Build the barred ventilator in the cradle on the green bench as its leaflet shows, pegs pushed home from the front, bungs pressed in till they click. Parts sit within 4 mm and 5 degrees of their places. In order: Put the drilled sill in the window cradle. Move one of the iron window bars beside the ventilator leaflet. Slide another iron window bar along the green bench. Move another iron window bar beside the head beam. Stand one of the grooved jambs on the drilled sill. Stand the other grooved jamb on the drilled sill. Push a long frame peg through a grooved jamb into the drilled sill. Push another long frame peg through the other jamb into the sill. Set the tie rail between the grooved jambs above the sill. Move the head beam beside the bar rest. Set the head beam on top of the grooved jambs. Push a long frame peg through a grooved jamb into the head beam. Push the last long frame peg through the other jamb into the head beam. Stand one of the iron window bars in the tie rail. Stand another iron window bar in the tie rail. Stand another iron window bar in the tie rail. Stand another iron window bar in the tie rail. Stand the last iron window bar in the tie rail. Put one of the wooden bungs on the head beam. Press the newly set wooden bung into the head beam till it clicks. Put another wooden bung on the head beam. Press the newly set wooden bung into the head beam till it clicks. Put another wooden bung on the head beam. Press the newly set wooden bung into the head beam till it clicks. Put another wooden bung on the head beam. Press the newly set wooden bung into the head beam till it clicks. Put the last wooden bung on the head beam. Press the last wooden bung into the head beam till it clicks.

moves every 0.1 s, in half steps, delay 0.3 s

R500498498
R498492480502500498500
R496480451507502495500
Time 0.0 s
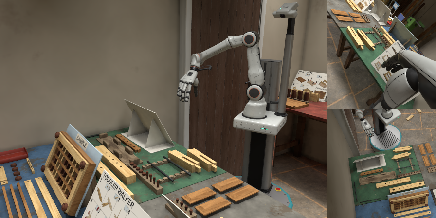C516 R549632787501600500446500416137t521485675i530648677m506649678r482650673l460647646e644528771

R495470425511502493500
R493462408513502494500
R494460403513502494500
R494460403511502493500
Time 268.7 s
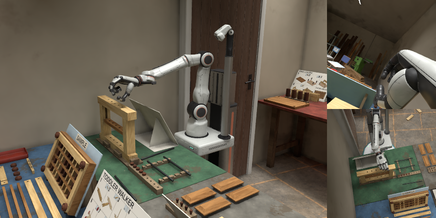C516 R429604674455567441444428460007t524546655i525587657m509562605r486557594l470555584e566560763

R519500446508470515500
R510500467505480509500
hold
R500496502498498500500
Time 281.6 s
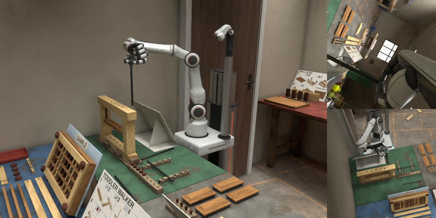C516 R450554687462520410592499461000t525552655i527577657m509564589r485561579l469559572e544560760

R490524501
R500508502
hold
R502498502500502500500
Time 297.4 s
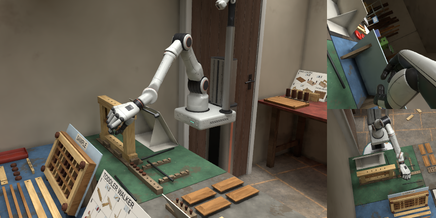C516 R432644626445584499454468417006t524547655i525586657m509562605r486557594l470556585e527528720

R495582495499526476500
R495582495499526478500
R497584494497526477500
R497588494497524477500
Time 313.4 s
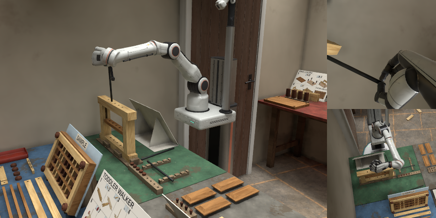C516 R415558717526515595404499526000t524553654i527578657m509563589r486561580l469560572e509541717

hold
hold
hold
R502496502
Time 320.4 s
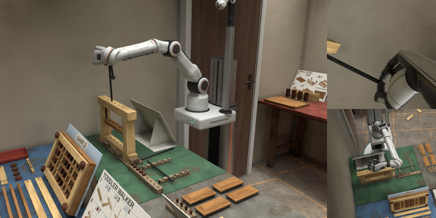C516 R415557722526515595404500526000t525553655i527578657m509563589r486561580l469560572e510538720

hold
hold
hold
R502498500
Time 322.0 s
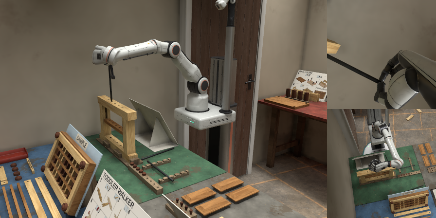C516 R415557719526515595404500526000t525553655i527578657m509563589r486561580l469560572e509539718

R502500502
hold
R500502500
hold
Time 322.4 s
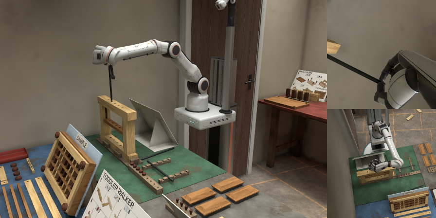C516 R415557719526515595404500526000t525553655i527578657m509563589r486561580l469560572e509540718

R500500500
R502500500498500500500
R502504502
R502506502
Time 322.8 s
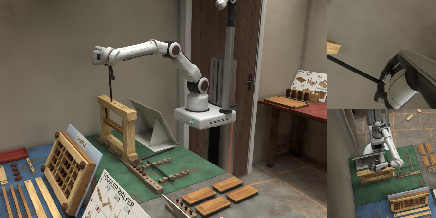C516 R415557719526515595404500526000t525553655i527578657m509563589r486561580l469560572e509540718

R502506502
R502506502
hold
hold
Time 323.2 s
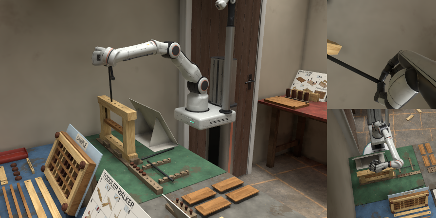C516 R415559719526516595404500526000t525553655i527578657m509563589r486561580l469560572e509540718

hold
R504514519492500501500t501507496i500495497
R506532533486500502500i500496498
R507548529t501506497
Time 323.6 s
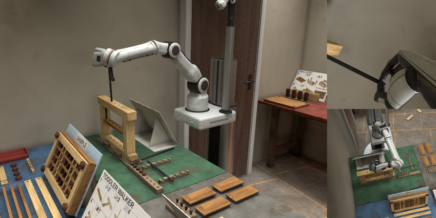C516 R415560719526515595404500526000t525553655i527578657m509563589r486561580l469560572e509540718

R503564510t501505497i500497498
R500578498498500500500i500497499
R500584498
R504580502t501504498
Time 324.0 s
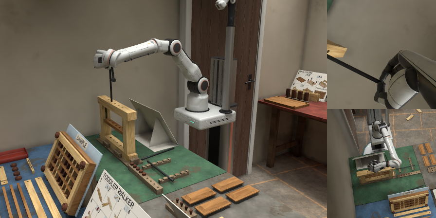C516 R416567724526522594404500526000t525553655i526578657m509563589r486561580l469560572e511536721

R504570502l501500501
R502560502t500504498
R500554502m500500501
R502560502
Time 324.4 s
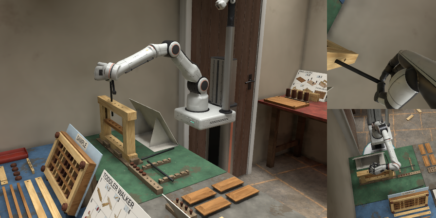C516 R416585723526522594404501526000t526553654i526579657m509563589r486561580l469560572e509539719

R502572500r500500501l501499501
R502572500
R502566502m500500501
R502554500
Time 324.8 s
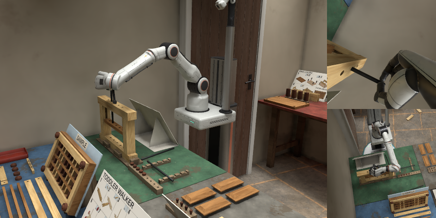C516 R416598723526522594404501526000t526553655i526579657m509563590r486561580l469560573e506542717

R502544498
R502532498
R502518500
R502508500
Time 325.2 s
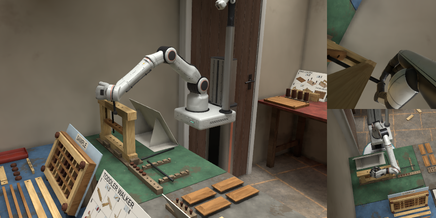C516 R416613723526522594404501526000t526553655i526579657m509563591r486561581l469559573e503548714

hold
hold
hold
R502500500t499502499i500498499
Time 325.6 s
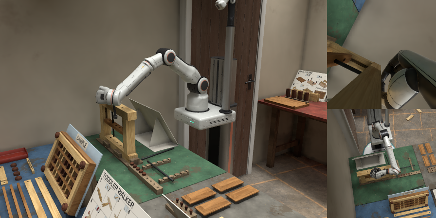C516 R416619723526522594404501526000t526553655i526579657m509563591r486561581l469559573e502550713

Rt499500500i500499500
Rt500499500i500501500
Rt501498500i500502500
Rt500495500i499506500m500500503r500499502l500499502
R500494502i499506499m500497506r500498506l501497504
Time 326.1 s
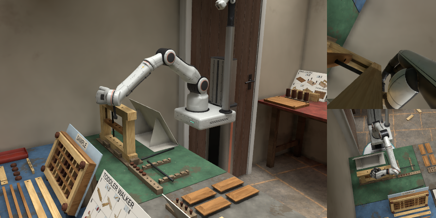C516 R416619723526522594404501526000t525553655i526579658m509563591r486561581l469559573e502550713

R499466494t499497500m500498510r500500506l501498508
R502438484498502502500r500500505
R524442483487504510500m499501506l500500505
R550466490478504517500m499500503r500500503
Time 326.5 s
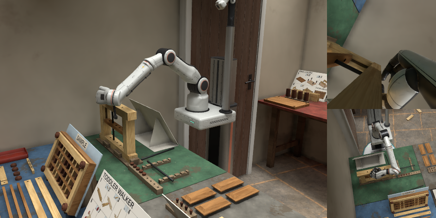C516 R416618722526522594403501526004t525548655i525584657m509562594r486559584l469557576e502550713

R569492498475506523500m500501503r500500503l500500502
R576512503473506523500m500501502r500499502
R580524504473508523500r500499502
R582526504473508523500r500499501l501499501
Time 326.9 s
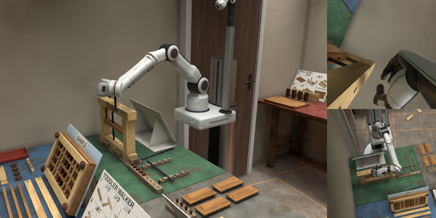C516 R421609719525533591404496528006t525547655i525586657m509561603r486559590l469556583e508542716

R580532504473508521500m500500501r500499501
R578536501473510521500r500499501
R573546495471510521500
R566554490472510519500
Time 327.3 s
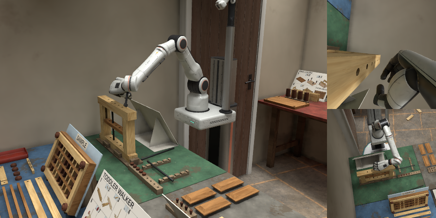C516 R438614719520555581407484534006t525547655i525587657m509562605r486558593l470556584e521530723

R557564483470512516500
R548572474470512516500
R544578467472512515500
R543582465472512513500
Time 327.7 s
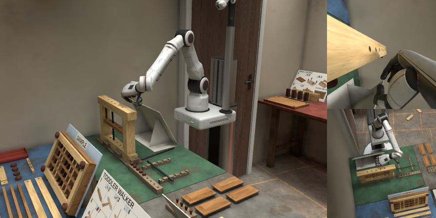C516 R453625717513573567413477543006t525547655i525587657m509561605r486557593l470555585e531523728

R543584465472512513500
R545584465474512511500
R545586465476512511500
R541588463476512511500
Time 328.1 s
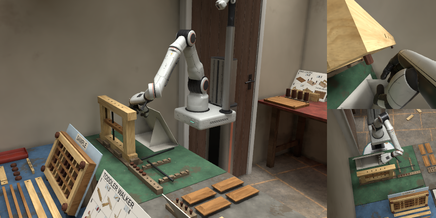C516 R463643709508587548420477555006t525547655i525587657m509562605r486557593l470555585e533524725

R531588459475512507500
R520586454473512507500
R500580450471512505500
R487576444471510503500
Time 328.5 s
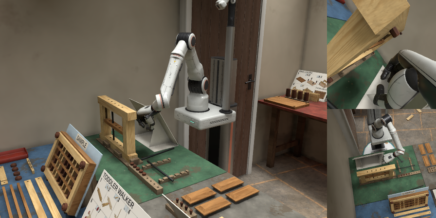C516 R472663699502595532427479566006t525547655i525587657m509562605r486557593l470555585e532528717

R475574445473508503500
R472572452478506501500
R479564471484502500500
R490548487490500501500
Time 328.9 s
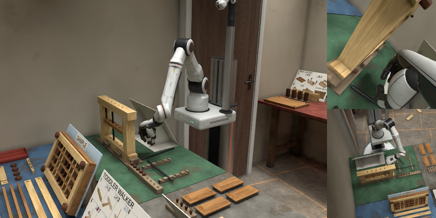C516 R473682687500599514435490575006t525547655i525587657m509562605r486557593l470555585e528536708

R495524495
R496504500
hold
hold
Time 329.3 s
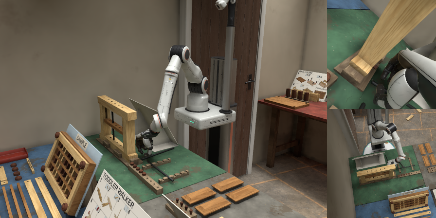C516 R469697679500600503437498578006t525547655i525587657m509562605r486557593l470555585e522545701

hold
hold
R500498502
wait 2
R500498502
hold
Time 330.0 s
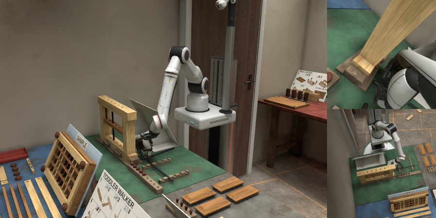C516 R468697678500600502437498578006t525547655i525587657m509562605r486557593l470555585e522546701

R500498504
R500502504
R499506506
R499508506
R499508506500500502500
R499510506
